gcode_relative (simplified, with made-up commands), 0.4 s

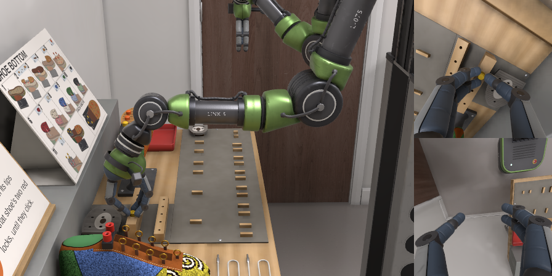R 306 -491 243, 0 0 -100, 3 100 0, 65, tips 0 -41 145, 12 41 147, -12 40 147. L 599 259 64, -4 -2 -100, 93 37 -4, 4, tips 0 11 145, 12 -12 147, -12 -10 147. Base. Camera 424 1307 710, 0 -91 -41, -100 0 -1

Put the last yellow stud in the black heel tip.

T1 G91 G1 X0.3 Y0.1 Z0.0
T2 G91 G1 X-0.1 Y-0.2 Z10.4 A0.0 B0.0 C0.0 S0.0
